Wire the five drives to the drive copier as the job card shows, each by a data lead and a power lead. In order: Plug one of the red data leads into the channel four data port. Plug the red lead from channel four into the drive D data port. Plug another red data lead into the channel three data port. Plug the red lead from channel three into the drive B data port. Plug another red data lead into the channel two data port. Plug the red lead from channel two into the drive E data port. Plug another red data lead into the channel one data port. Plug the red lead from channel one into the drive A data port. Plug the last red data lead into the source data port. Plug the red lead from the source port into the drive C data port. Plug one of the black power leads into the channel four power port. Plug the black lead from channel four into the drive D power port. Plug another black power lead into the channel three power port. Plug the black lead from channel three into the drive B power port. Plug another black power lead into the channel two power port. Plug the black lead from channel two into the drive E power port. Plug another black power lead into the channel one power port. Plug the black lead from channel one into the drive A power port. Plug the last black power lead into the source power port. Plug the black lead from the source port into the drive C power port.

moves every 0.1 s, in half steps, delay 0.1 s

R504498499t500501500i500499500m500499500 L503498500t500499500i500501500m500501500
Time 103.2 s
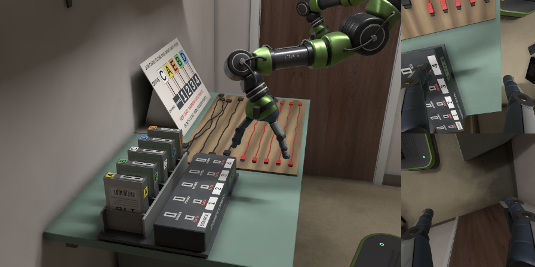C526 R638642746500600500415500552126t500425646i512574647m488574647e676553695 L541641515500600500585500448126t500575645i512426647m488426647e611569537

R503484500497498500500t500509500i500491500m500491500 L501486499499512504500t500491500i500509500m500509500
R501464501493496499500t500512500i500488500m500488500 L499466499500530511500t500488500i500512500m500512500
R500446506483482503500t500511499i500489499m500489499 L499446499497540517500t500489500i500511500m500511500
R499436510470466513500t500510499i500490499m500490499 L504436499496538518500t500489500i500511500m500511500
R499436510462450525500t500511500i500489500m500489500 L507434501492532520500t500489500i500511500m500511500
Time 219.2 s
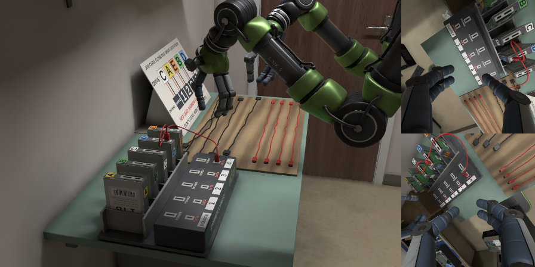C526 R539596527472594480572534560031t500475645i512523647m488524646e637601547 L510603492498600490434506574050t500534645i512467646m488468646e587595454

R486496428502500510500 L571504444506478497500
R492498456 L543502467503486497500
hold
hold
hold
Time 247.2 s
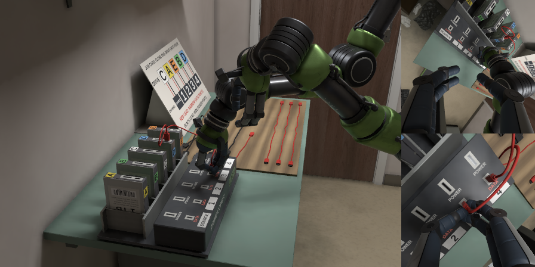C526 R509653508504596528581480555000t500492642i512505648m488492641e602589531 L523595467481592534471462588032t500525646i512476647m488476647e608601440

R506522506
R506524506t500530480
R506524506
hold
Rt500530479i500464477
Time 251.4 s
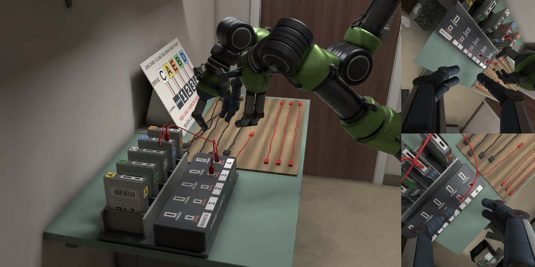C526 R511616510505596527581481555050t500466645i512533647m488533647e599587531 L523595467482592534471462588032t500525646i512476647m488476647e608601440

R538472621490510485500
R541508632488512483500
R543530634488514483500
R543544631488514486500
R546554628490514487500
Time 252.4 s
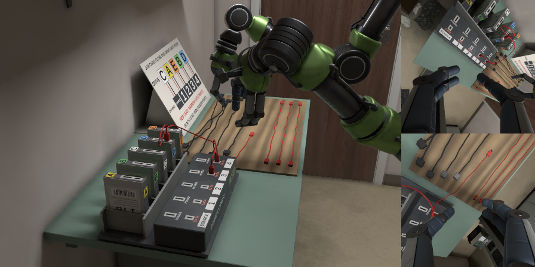C526 R527623561524597508586475544050t500466645i512533647m488533647e611594553 L523595467482592534471462588032t500525646i512476647m488476647e608601440

R550564621494518506500
R551564620496518507500
R553564618499518510500
R553564618500518514500
R555564618502520516500
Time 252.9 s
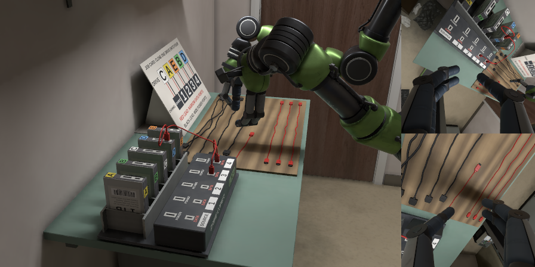C526 R537636585520598502592481533050t500466645i512533647m488533647e621597558 L523595467482592534471462588032t500525646i512476647m488476647e608601440

R555562618504520518500
R555560615507522518500
R552554604509520520500
R546544590509518517500
R532530559507512513500
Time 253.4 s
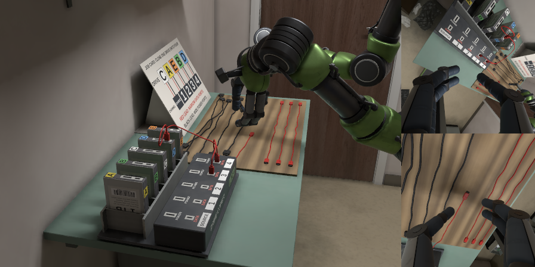C526 R547648608508600502598492519050t500466645i512533647m488533647e630599559 L523595467482592534471462588032t500525646i512476647m488476647e608601440

hold
R507504510
L501500499
hold
hold
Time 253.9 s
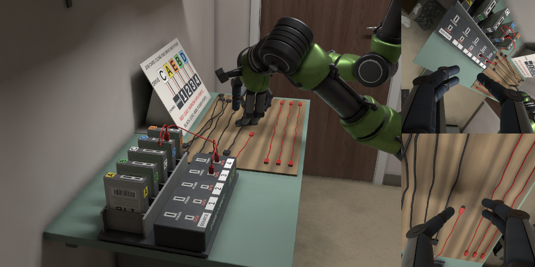C526 R550651614504600504599495515050t500466645i512533647m488533647e632599559 L523595467482592534471462588032t500525646i512476647m488476647e608601440

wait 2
R503500497 L501498496
R501500496
hold
L501500499
hold
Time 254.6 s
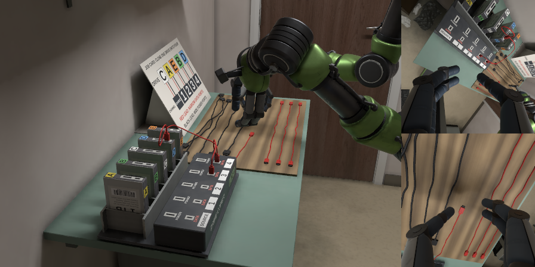C526 R550651614504600505599495515050t500466645i512533647m488533647e632599559 L523595467481592534471462588032t500525646i512476647m488476647e608601440

hold
R494510480500504500500t500505500i500495500m500495500
R487522462500508500500
R481532445500512500500t500505500i500494500m500495500
R479532444500512500500t500505500i500494500m500495500
R484524456t500505499i500496499m500496499
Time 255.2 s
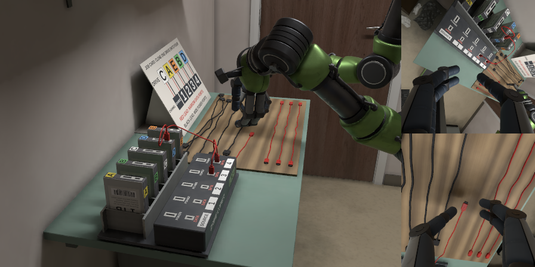C526 R547656607505600504599495510038t500472645i512527647m488527647e633600556 L523596467482592534471462588032t500525646i512476647m488476647e608601440

Rt500518494i500486496m500486496
Rt500506499i500495499m500495499
Rt500513496i500489497m500489497
Rt500491503i500506502m500505502
Rt500491503m500506502
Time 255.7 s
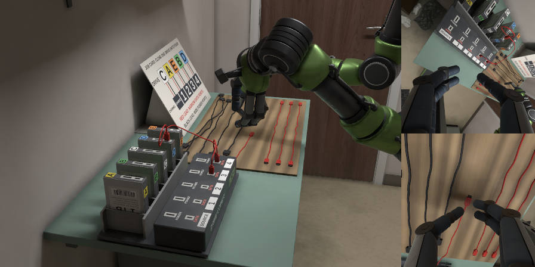C526 R546658604505600504600495508014t500485642i512516645m488517644e633600555 L523596467482592534471462588032t500525646i512476647m488476647e608601440

Rt500498503i500492502m500500502
hold
Rm500495500
hold
hold
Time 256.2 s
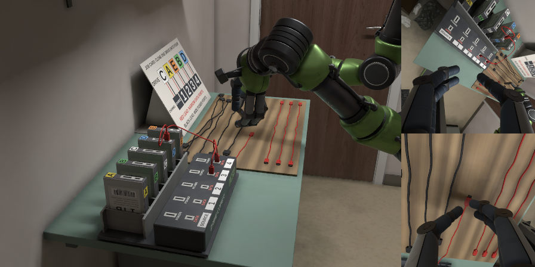C526 R546658604504600504600495508014t500482645i512510647m488517646e633600555 L523596467482592534471462588032t500525646i512476647m488476647e608601440

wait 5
R503512500500502500500
R503528500
R503540500
R503544500
R503540500
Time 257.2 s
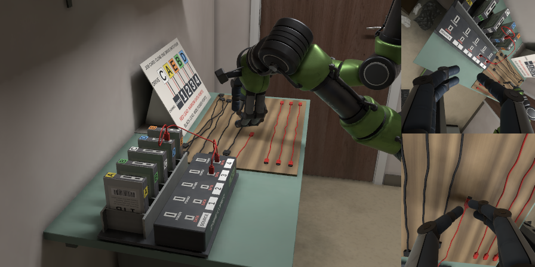C526 R546661604505600504600495508012t500483645i512508647m488517646e633600555 L523596467482592534471462588032t500525646i512476647m488476647e608601440

R503538500
R503528500
R501520499
R501514499
R501512499
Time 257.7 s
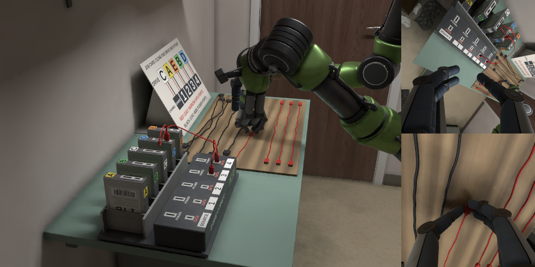C526 R546669604505600504600495508012t500483645i512508647m488517646e633600556 L523596467482592534471462588032t500525646i512476647m488476647e608601440

hold
hold
Ri500499501
R501504499
Ri500500502
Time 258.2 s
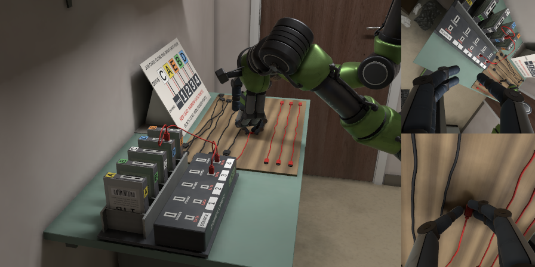C526 R546669604505600504600495507012t500483645i512508646m488517646e632600556 L523596467481592534471462588032t500525646i512476647m488476647e608601440

hold
hold
Rt500506500m500495500
hold
Rt500505500i500501500
Rt500503500i500501499m500497500
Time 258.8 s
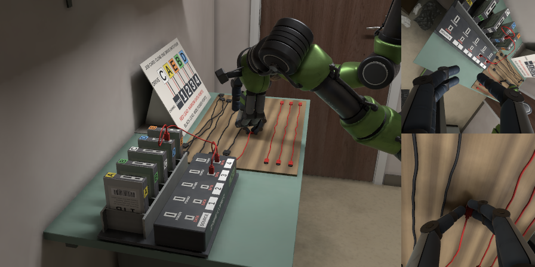C526 R546669604505600505600495507006t500487646i512508647m488514647e632600556 L523596467481592534471462588032t500525646i512476647m488476647e608601440

Rt500505500m500495500
Rt500506499m500493499
Rt500507498i500499500m500491498
Rt500507497m500490497
Rt500508496i500498501m500489496
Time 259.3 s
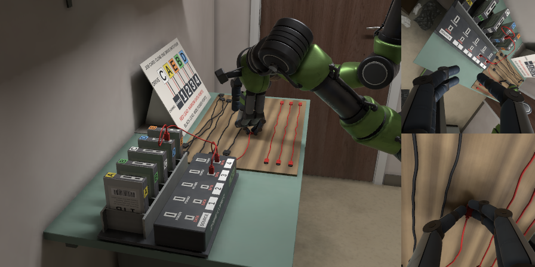C526 R546669604505600504600495508005t500489646i512509646m488513648e632600556 L523596467481592534471462588032t500525646i512476647m488476647e608601440

hold
hold
hold
hold
R503500497
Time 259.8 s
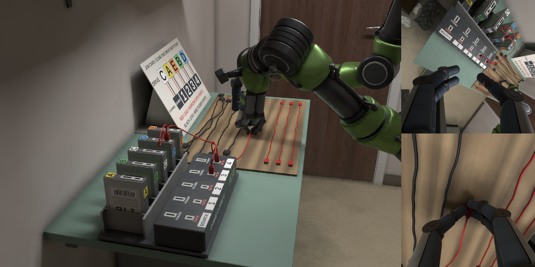C526 R546669604505600504600495508004t500489646i512508647m488512648e632600556 L523596467481592534471462588032t500525646i512476647m488476647e608601440

R503494497
R503488497
R501482499
R503472500t500501500i500500499m500498498
R503464500m500497497
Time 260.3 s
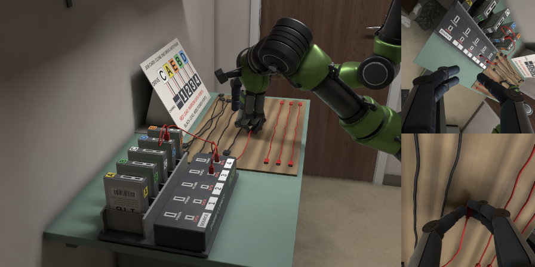C526 R546668604505600504600495508004t500489646i512508647m488513648e633600556 L522596467482592534471462588032t500525646i512476647m488476647e608601440

R503458500i500501498m500495495
R501458499i500501499m500493495
R501470499t500503498i500501500m500491496
R501482499t500504497i500500501m500490498
hold
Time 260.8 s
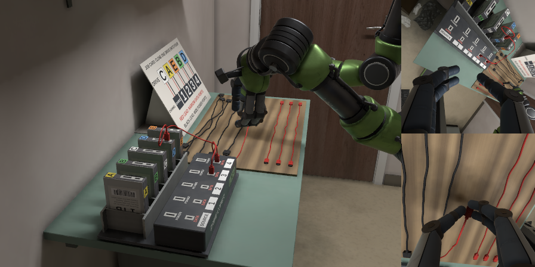C526 R546660604504600504600495508005t500487646i512508645m488512645e633600555 L523596467482592534471462588032t500525646i512476647m488476647e608601440

hold
hold
hold
R501466499 L509502534501504493500
R501434499499500501500 L515504571501510487500
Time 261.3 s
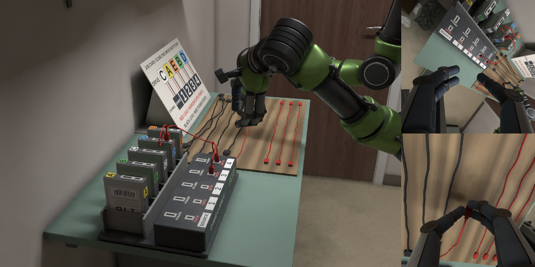C526 R546660604505600504600495508005t500487645i512508646m488511646e633600555 L523596467482592534471462588032t500525646i512476647m488476647e608601440

R501414493493500504500 L523506606503512483500
R501414484487500507500 L527506621503514483500
R501424476482500513500 L530506627503514483500
R501432467476500516500 L531506628501512484500
R501440462472498520500 L533506630501510487500
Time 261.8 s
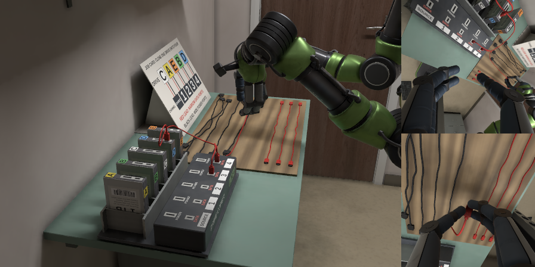C526 R546644601500600497600501508005t500487645i512508646m488511646e634600555 L527597489495593535474465590032t500525646i512476647m488476647e605600442

R499446458469496520500 L534506631501510490500
R499450455468496522500 L536506630501510493500
R499454455466496523500 L536506630501508496500
R501454453466496526500 L537506628500506500500
R501454453466494526500 L537506628500506503500
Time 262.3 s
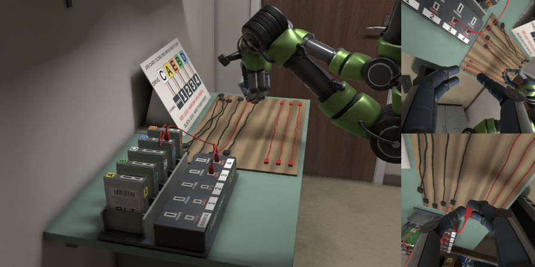C526 R545634592485596476598517508005t500487645i512508646m488511646e637600554 L534599515504594535478467592032t500525646i512476647m488476647e601600447

R502454452466494526500 L540504628
R504454453466494526500 L540502628502504507500
R505454452466494526500 L541502627503502511500
R505454452466494526500 L543502625502502516500
R506456453468494524500 L543502622503502517500
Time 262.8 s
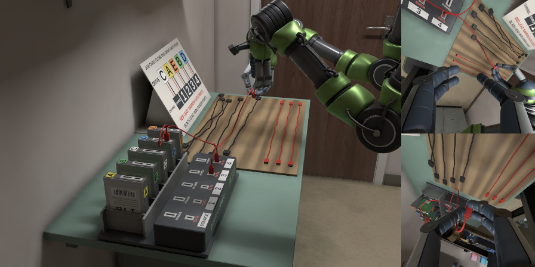C526 R545623581469582452592538505005t500487645i512508646m488511646e641601551 L542600544500594534483466593032t500525646i512476647m488476647e599598457

R506458456468496524500 L541502615503502520500
R504462462472496520500 L537502600504502518500
R504468467475496517500 L531500580504502518500
R504478479 L520498551
hold
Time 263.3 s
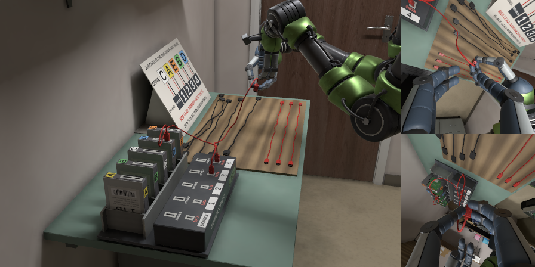C526 R545617574460568438586550500005t500487645i512508646m488511646e644601549 L549600563490593535488463592032t500525646i512476647m488476647e599597464

hold
R501498496499500501500
hold
hold
hold
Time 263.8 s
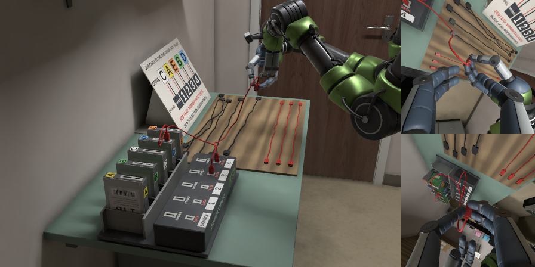C526 R545616574459565436586552499005t500487645i512508646m488511646e644601549 L549600565488592536489462592032t500525646i512476647m488476647e600596465

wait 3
L501498496
hold
hold
L499514501501500501500
L496530507501500504500
L496542510
L494544511503498506500
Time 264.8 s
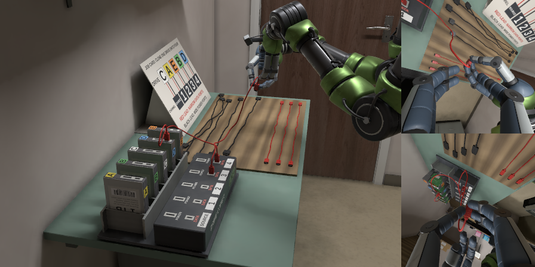C526 R545616574459565436586552499005t500487645i512508646m488511646e644601549 L549603566488592537489462592032t500525646i512476647m488476647e600597464

L494546511
L494546511503498506500
L496542510
L497534509
L497524506
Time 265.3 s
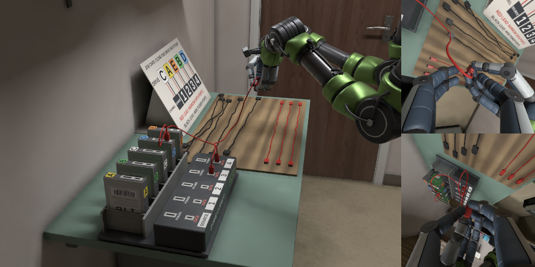C526 R545616574459565436586552499005t500487645i512508646m488511646e644601549 L547612568485591538489461591032t500525646i512476647m488476647e602597463

L499516504
hold
hold
hold
hold
Rt500504501i500500501m500500501 Lt500495500i500505500m500506500
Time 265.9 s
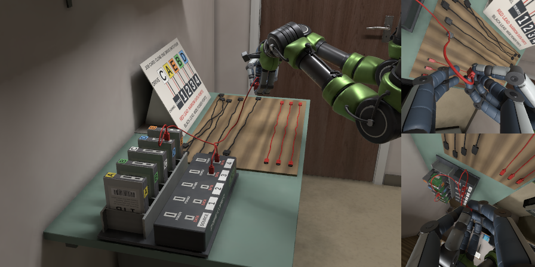C526 R545616574459565436586552499005t500487645i512508646m488511646e644601549 L547615569484591538489460591032t500525646i512476647m488476647e602597463

Rm500501501
Rm500500501 Lt500494500i500505500m500506500
Rt500505499m500497499 Lt500494500i500505500m500506500
Rt500505498m500494498 Lt500494500i500505500m500506500
Rm500493497 Lt500494500i500505500m500501500
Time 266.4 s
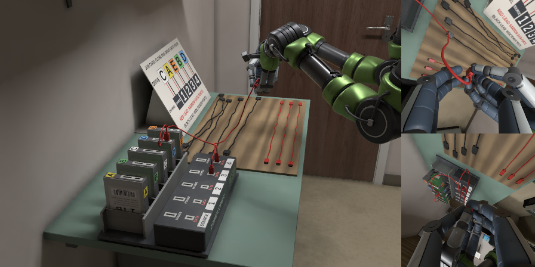C526 R545616574459565436586552499005t500489647i512508647m488514648e644601549 L547615569484591538489460591020t500519646i512482647m488482647e602597463

Lt500494500i500505500m500500499
Lt500493499i500505500
Lt500493499i500505500
Lt500498499i500506499
Li500506500
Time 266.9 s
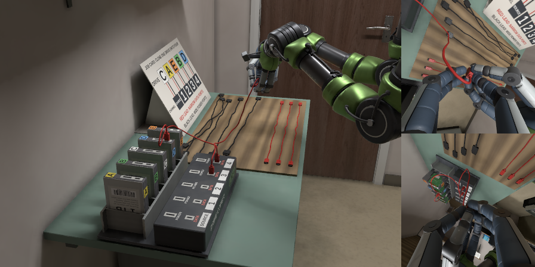C526 R545616573459565436586552499005t500489647i512508647m488513647e644601549 L547615570484591538489460591010t500512646i512489647m488482647e602597463

Lt500498499i500503500
Lt500493498i500501499m500504499
Lt500490496i500503498m500506498
hold
Rt500500498i500500499 Li500504498m500506498
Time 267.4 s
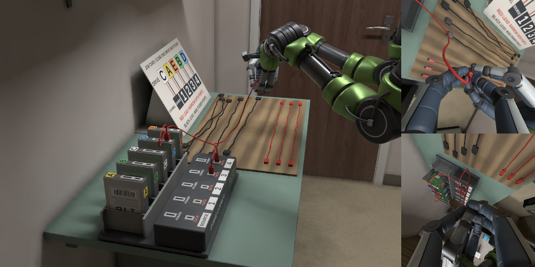C526 R545616573459565436586552499005t500489647i512508647m488513647e644601549 L547615570484591538489460591007t500511646i512492647m488482647e602597463

Rt500499499m500496499 Lt500491497i500505498m500507498
Lt500490496i500506497
Rt500502498 Lt500492497
Rt500504498 Lt500494498i500505498m500505499
Rt500503499
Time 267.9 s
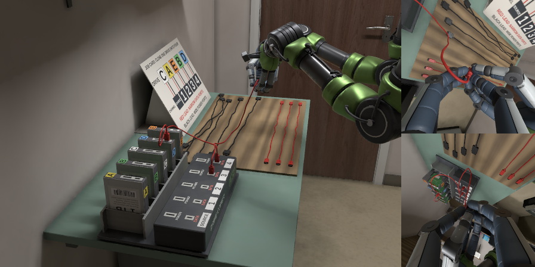C526 R546616574459565436586552499006t500487646i512508646m488513647e644601549 L547615569484591538489460591005t500509645i512492646m488483647e602597463

Rt500501500m500497499 Lm500505498
R503498500m500499499
R503496503t500499500i500501500m500501500
R506498511t500498500i500502500m500502500
R510500521t500496500i500504500m500503500
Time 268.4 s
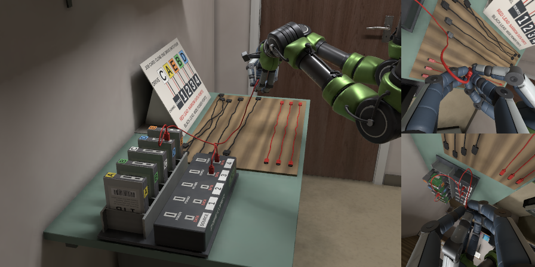C526 R546616574459565436586552499007t500487646i512508646m488514648e644601549 L547615570484591538489460591005t500510646i512492646m488484646e602597463

R512502528t500495500i500505500m500504500
R512502531t500488500i500514501m500511499 Li500506497
R513502530t500482500i500521501m500518499 Lt500498499i500505498m500499501
R513502530t500476500i500526500m500523499
R513502530i500521500
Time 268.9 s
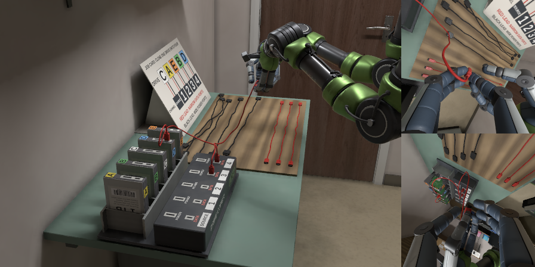C526 R547616579459565436586552498032t500474646i512522647m488525647e642601551 L547615569484591538489460591002t500508645i512491647m488488645e602597463

R512502528
R509500520
Rm500502500
hold
hold
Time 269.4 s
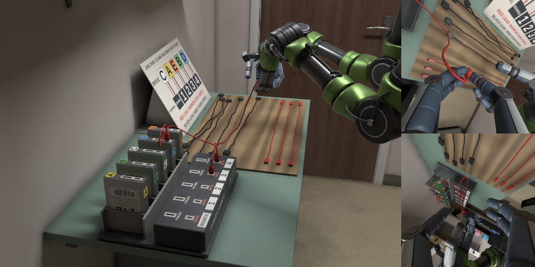C526 R549617585459565436586552499068t500457646i512542647m488542647e641601553 L547615570484591538489460591003t500509645i512491647m488486646e602597463

hold
hold
hold
R500498497
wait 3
R501492493507498501500t500508500i500492500m500492500 L473494471490498502500t500494497i500509495m500503498
R503486489513494501500t500512500i500488500m500488500 L441488446479496502500t500488494i500514493m500508496
R503480486518490501500t500512500i500488500m500488500 L413482421469492503500t500484492i500517491m500511495
R503478486521488501500t500512500i500488500m500488500 L403480408466492503500m500508497
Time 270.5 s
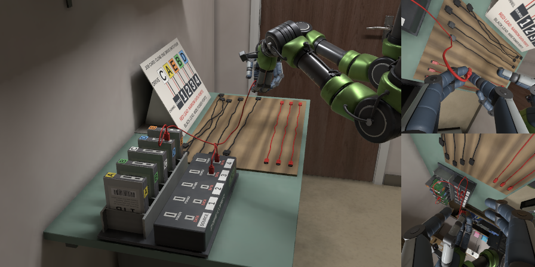C526 R549616584460568438585552502052t500465646i512534647m488534647e641601553 L542614565483593532488466593000t500507644i512491646m488491643e599597464

R503478486521488501500t500506499i500495499m500496499 L400480402465490502500t500485492i500520490m500506498
R505476486521488501500t500519494i500485496m500485496 L400478400465488502500t500482490i500524487m500506497
R505476486520488503500t500504499i500497499m500498499 L401476398466488503500t500479487i500526485m500509496
R505476486521488504500t500515495i500488497m500488497 L402476397466488503500t500476485i500529483m500511495
R504476484521488504500t500493503i500503502m500503502 L404476395469488503500t500473482i500532480m500512493
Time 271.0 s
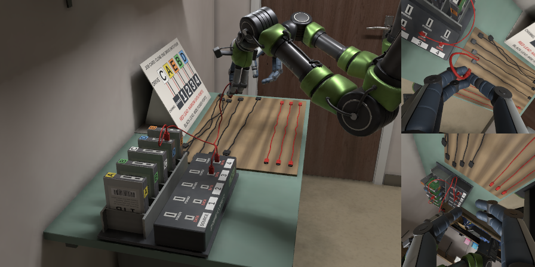C526 R550612582464575445584551515022t500482643i512520645m488521645e641601553 L523611547480598510482486598000t500505643i512491646m488498641e591594467

R504476484520490503500i500504502 L404474395470488502500t500477486i500530483m500508496
R504476484520490503500 L405476394470488502500t500474483i500533480m500510494
R505476486520490503500 L407474392472488500500t500478486i500530482m500508496
R505476486520490503500 L408476391473486502500t500481489i500528484m500505497
R505476486521490504500 L409478390475486500500t500485492i500525486m500502499
